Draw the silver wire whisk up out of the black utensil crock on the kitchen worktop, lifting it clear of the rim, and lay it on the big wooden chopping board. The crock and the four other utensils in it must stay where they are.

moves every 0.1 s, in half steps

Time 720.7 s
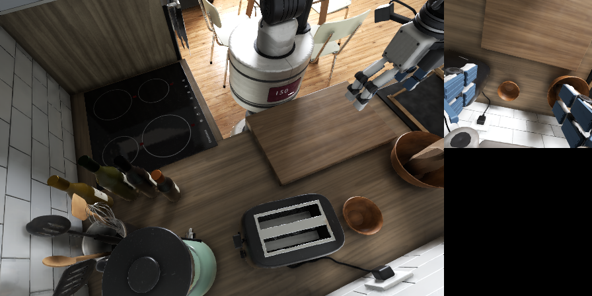C562 R582603336500600500593500537120e554528413

R500500500500500500460
R487502496502498502500
R466506488503494509500
R435510476505488515500
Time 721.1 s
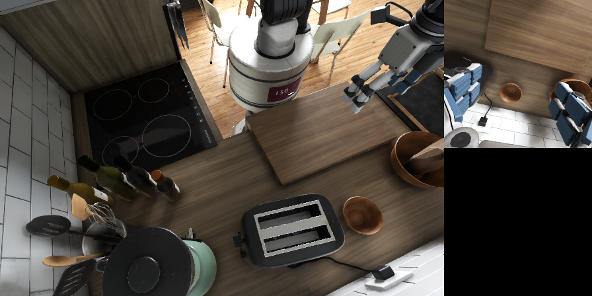C562 R577604335496600501592503540107e554528412

R411514466508482522500
R393516460510478524500
R386518457510478526500
R386516457509478528500
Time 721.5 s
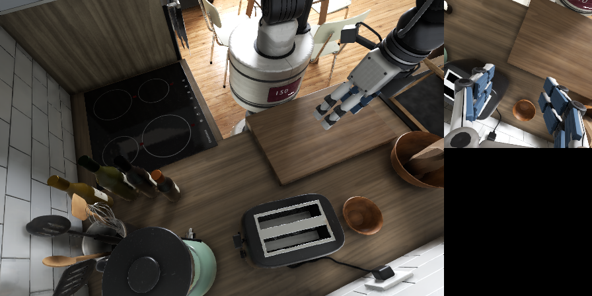C562 R556607327480598506584514553080e553532404

R384516457511476530500
R386516457509476528500
R384516457509478528500
R384516457509478528500
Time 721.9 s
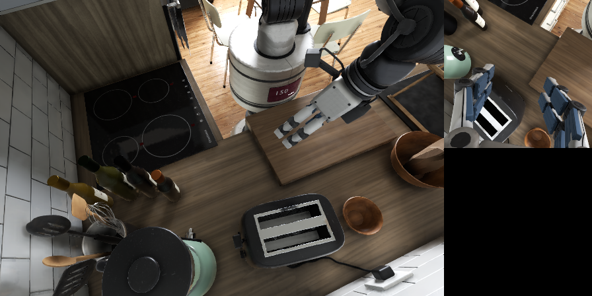C562 R533610319461592508571524567080e550536395

R384518457509476530500
R384518455509476530500
R384516455509476530500
R384516457509476528500
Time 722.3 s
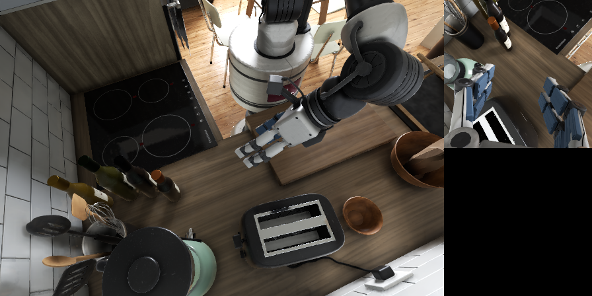C562 R510613310443582507553531579080e546542387

R384518455509476528500
R386518457509476530500
R386520457511476530500
R386522457511474530500
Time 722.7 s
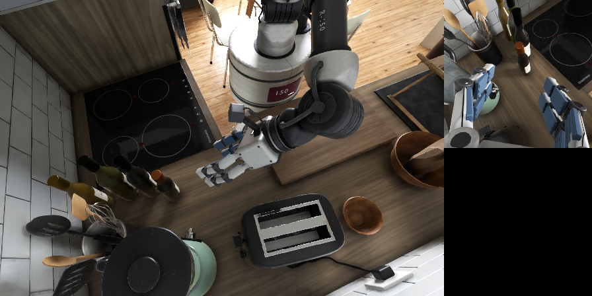C562 R488617302428569503534532588080e540548380

R384522457509474530500
R386524457509474530500
R388526457509474530500
R388530457511474530500
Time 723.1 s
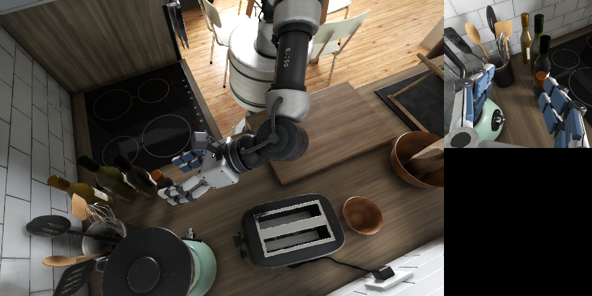C562 R465622294416553494512530595080e533556374

R387534459511474530500
R393536462509474530500
R400538468509474530500
R419534473508478526500
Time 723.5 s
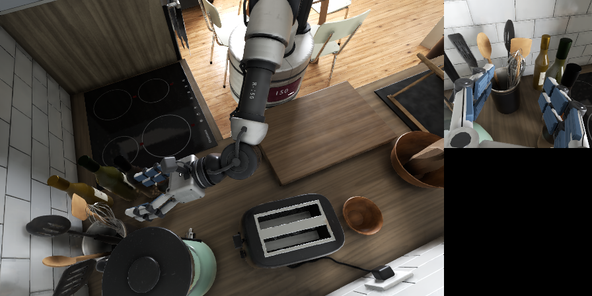C562 R443629287409537483491523597080e523566369

R440528481507482519500
R466518488504488511500
hold
hold
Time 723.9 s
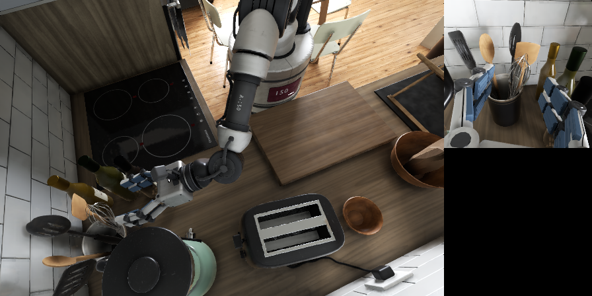C562 R437632285408531478483520597080e519571367

R502500498
hold
R496504499
R480514498498500500500
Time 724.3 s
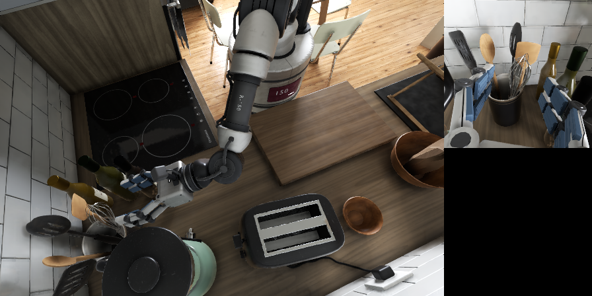C562 R437633285408531477483520597080e519571367

R460526497
R439538491498500500500
R429540487498500500500
R431534486
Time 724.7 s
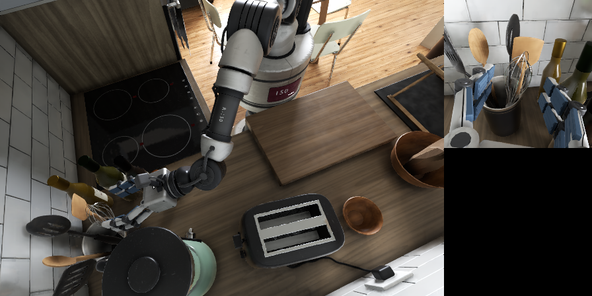C562 R425640283408531477484521596080e513580365

R441524487
R453518490
R465512492
R481506494
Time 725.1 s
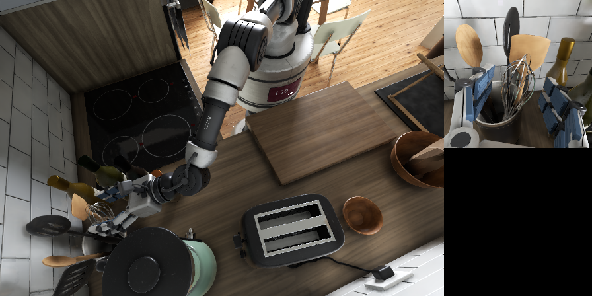C562 R416643281408531477484521596080e507590364

hold
hold
R500500498500500500460
R500500498500500500460
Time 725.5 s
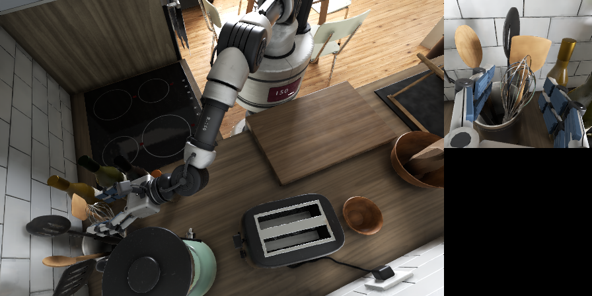C562 R415643281408531477483521596078e507591364

R500500500500500500460
R500500500500500500464
hold
hold
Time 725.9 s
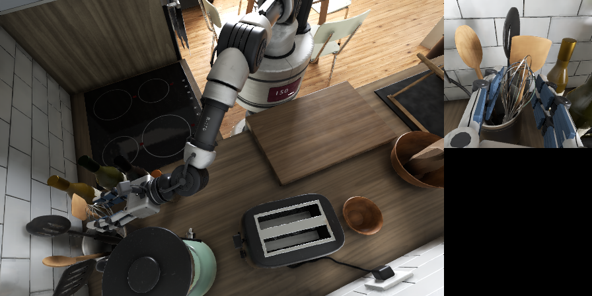C562 R415643281408531477483521596053e507592364

hold
hold
R500500500500500500500
hold
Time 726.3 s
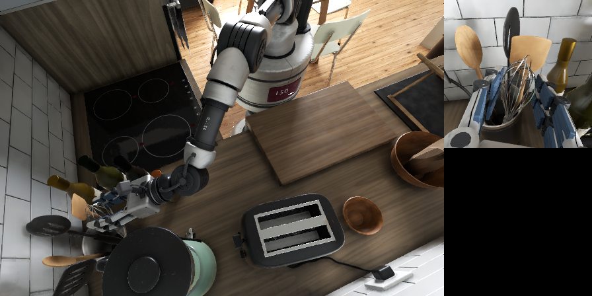C562 R416643281408531477483522596052e507591364

hold
hold
R500482502
R499462504
R499438508
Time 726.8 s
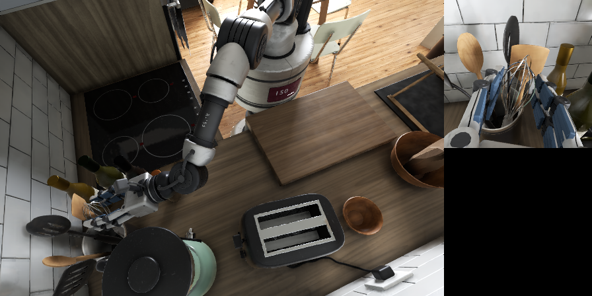C562 R415639281408531477483521596052e507589365

R500428510
R500414510
R500404510
R500396512
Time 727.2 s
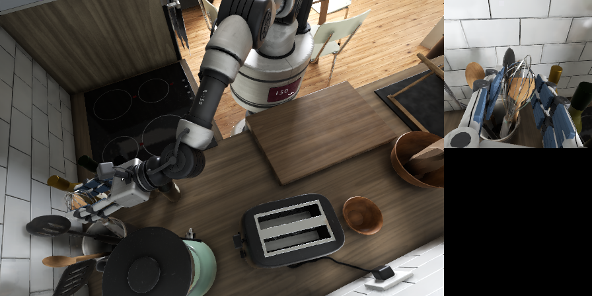C562 R416621283408531477483521596052e508578368

R500392512
R498396510
R498406510
R499426508
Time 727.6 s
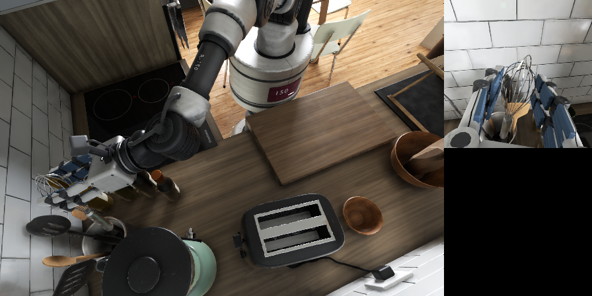C562 R415602286408531477483521596052e510568373

R499446506
R500474502
hold
R500500500
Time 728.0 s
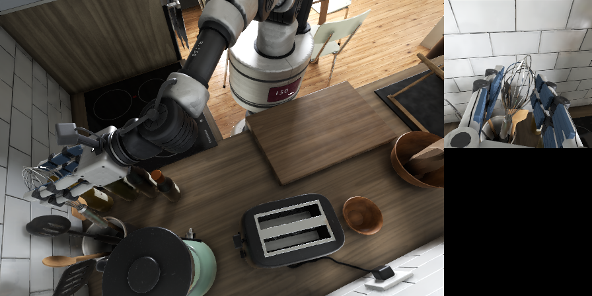C562 R415597286408531477483522596052e510566374

hold
hold
R521504510501498496500
R543508518504498491500
R574508530507496483500
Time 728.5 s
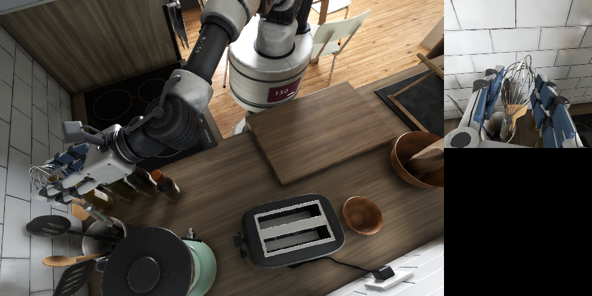C562 R419597288409534476483521596052e512561376

R593510537511496475500
R604514541511494472500
R608516544511494472500
R612518547511496472500
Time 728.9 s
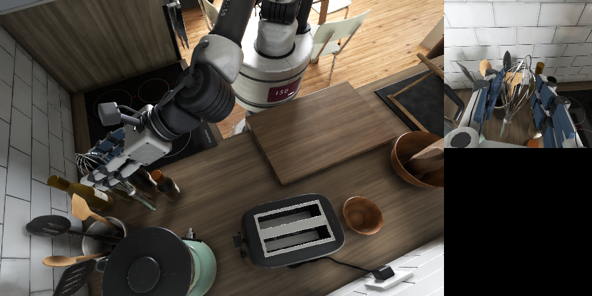C562 R438600295417550476482517597052e521547385

R612520547512496470500
R610524546512494470500
R607528548512494470500
R607534550514494470500
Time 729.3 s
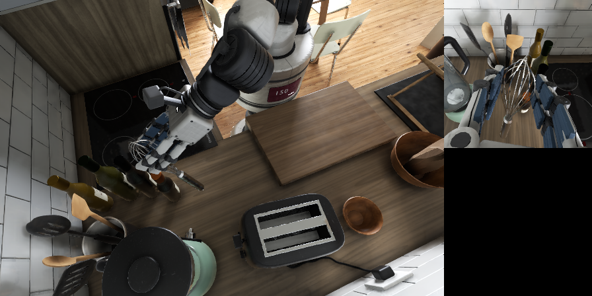C562 R460604305429567477481514597052e529538395

R605536549514494470500
R603542551512494470500
R600546553512496470500
R598550554511494472500
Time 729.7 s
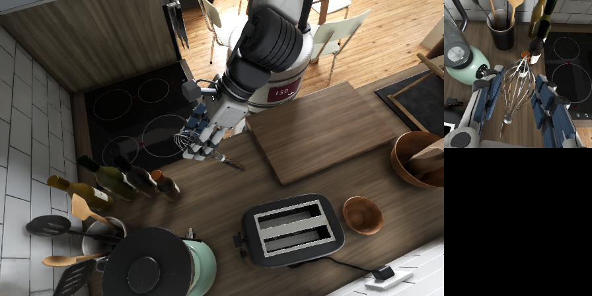C562 R481612315445581480480510597052e534532403

R596554552513494472500
R594558554512494470500
R592562555512494470500
R587564556512494470500
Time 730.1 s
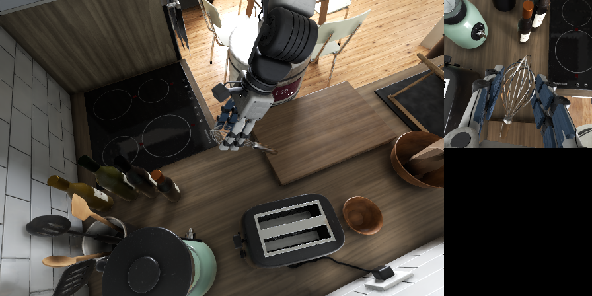C562 R499623326462591485477507597052e537529408

R586566554511494472500
R588566554511494472500
R588566554511494472500
R586564554511494472500
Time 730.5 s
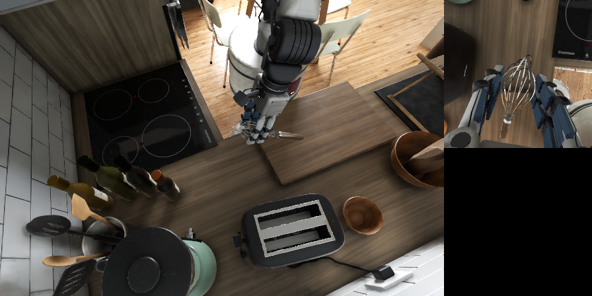C562 R516636337479597490474504597052e539528410

R586568554511494472500
R586566554511494472500
R587568556511494472500
R586568554511494472500
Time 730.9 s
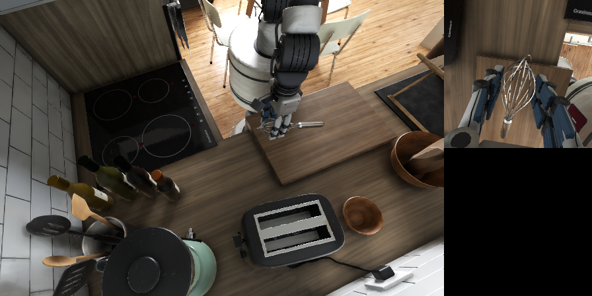C562 R531648346495600496471502596052e540529409

R582570551511494472500
R580576551511494474500
R575578548511496475500
R566582542508496479500
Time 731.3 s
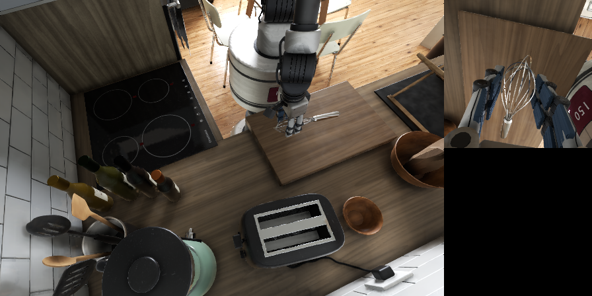C562 R549664358515599505468500595052e542533401

R555580534505498483500
R538574523504498489500
R524560514
R513546506
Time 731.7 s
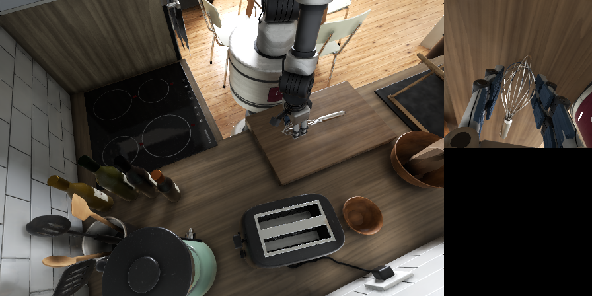C562 R558679363522597508466500594052e544540389

R508536503
R506528503
R504520501
R502510500
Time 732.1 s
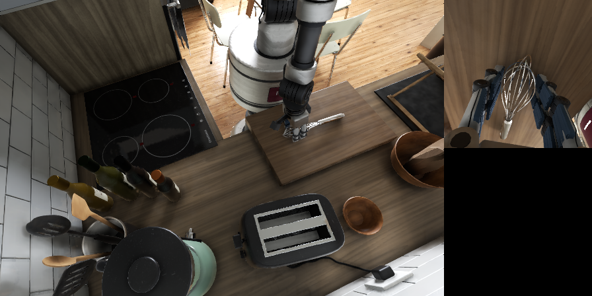C562 R559685364523597508466500594052e544544384

R500504500
hold
hold
R500500500500500500524
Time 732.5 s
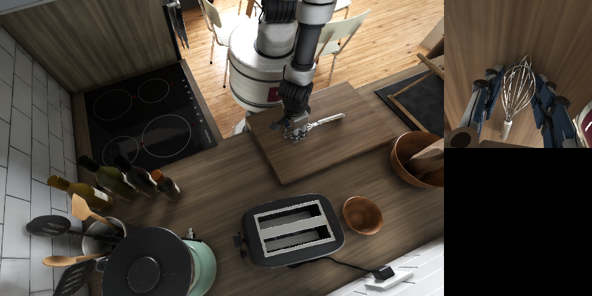C562 R559685364523597508466500594052e544545384

hold
hold
hold
hold
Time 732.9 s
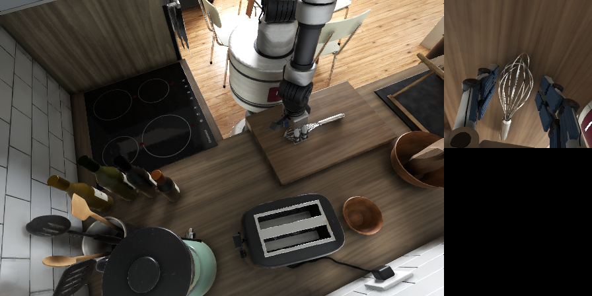C562 R559685364523597508466500594073e544545383

hold
R498488500500500500519
R498464500
R494432499
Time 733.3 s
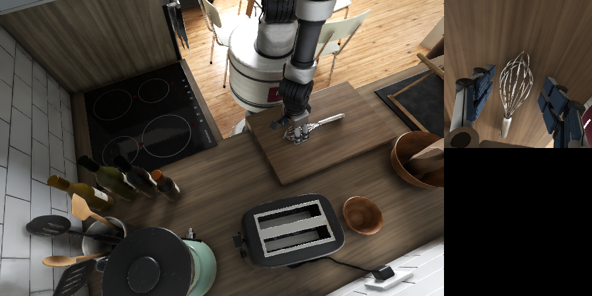C562 R559682364523597508466500594082e544543386

R494408499
R492396497
R492392497
R492402497
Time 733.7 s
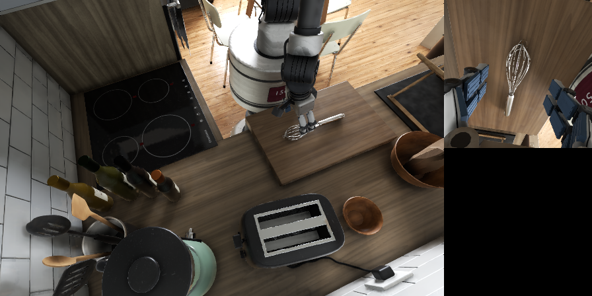C562 R557663363523597508466501594096e543531403

R492418499
R494444497
R498472498
hold
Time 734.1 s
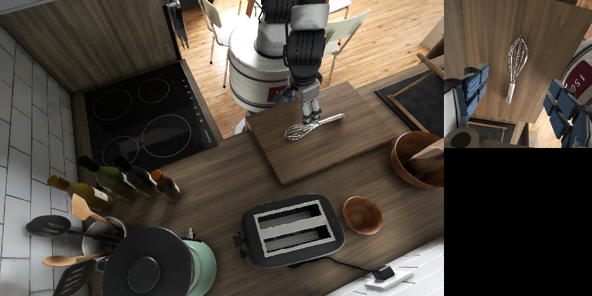C562 R556650363523597508467500594096e543527413

hold
hold
hold
hold
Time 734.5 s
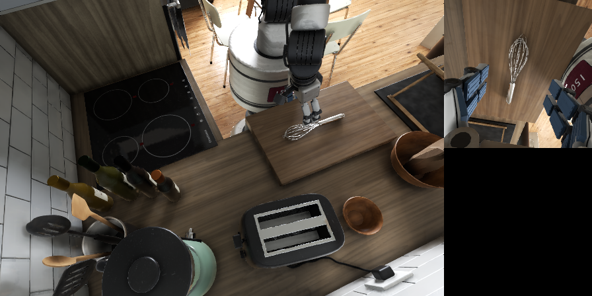C562 R556650363523597508466500594096e543527413

R500500500
hold
hold
hold
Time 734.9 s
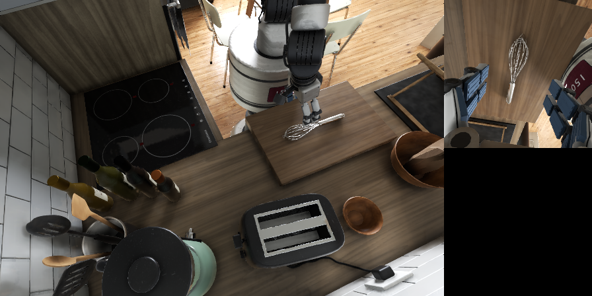C562 R556650363523597508466500594096e543527413

hold
hold
hold
hold
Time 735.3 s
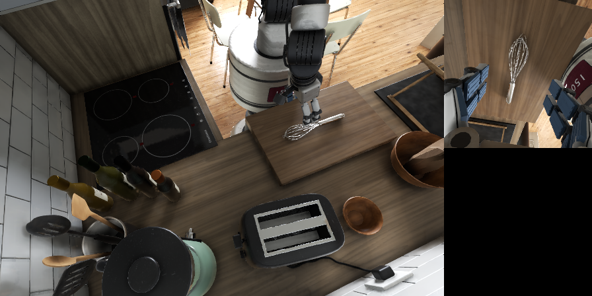C562 R556650363523597508466500594096e543527413

done
